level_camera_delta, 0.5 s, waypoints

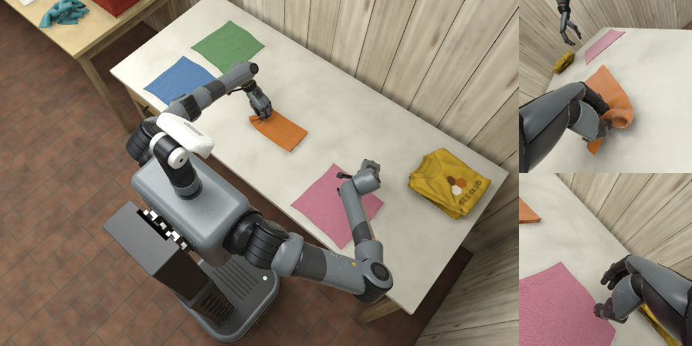R 328 1318 616, 0 100 1, 45 -1 89, 38, tips 16 20 123, 26 74 124, 6 74 125, -15 74 121. L -58 1409 974, 4 100 -3, -75 5 66, 3, tips 18 -42 120, 25 -61 125, 6 -62 125, -13 -56 122. Base. Camera 2230, -4 90 44, 100 4 0

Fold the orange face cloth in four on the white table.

R501501501500500500499t500500500i500500500m500500499r500500500 L503489496501500502497t504473486i498521491m500512495r500501500 B500500500
